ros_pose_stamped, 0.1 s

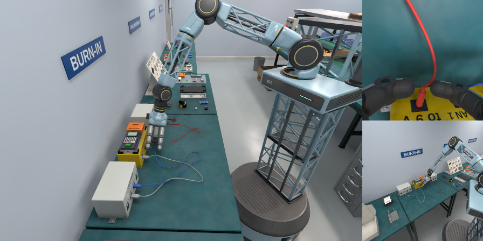R 749 -264 39, 27 11 -96, 37 91 21, 19, tips 0 -23 158, 30 125 157, 0 20 160, -30 125 157. Base. Camera 990 620 756, -35 -76 -55, -90 43 -2
pose: {position: {x: 0.7486, y: -0.2643, z: 0.0386}, orientation: {x: 0.199, y: 0.969, z: 0.082, w: 0.124}}
gripper: {position: 0.0193}
thumb: {thumb_x: 0.0000, thumb_y: -0.0225, thumb_z: 0.1581}
index: {index_x: 0.0303, index_y: 0.1246, index_z: 0.1571}
middle: {middle_x: 0.0000, middle_y: 0.0201, middle_z: 0.1602}
ring: {ring_x: -0.0303, ring_y: 0.1249, ring_z: 0.1569}
base: {forward: 0.0000, left: 0.0000, turn_left: 0.000}

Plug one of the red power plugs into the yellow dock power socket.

pose: {position: {x: 0.7510, y: -0.2641, z: 0.0384}, orientation: {x: 0.199, y: 0.969, z: 0.082, w: 0.124}}
gripper: {position: 0.0138}
thumb: {thumb_x: 0.0000, thumb_y: -0.0195, thumb_z: 0.1581}
index: {index_x: 0.0303, index_y: 0.1249, index_z: 0.1568}
middle: {middle_x: 0.0000, middle_y: 0.0151, middle_z: 0.1602}
ring: {ring_x: -0.0303, ring_y: 0.1242, ring_z: 0.1575}
base: {forward: 0.0001, left: 0.0000, turn_left: 0.000}
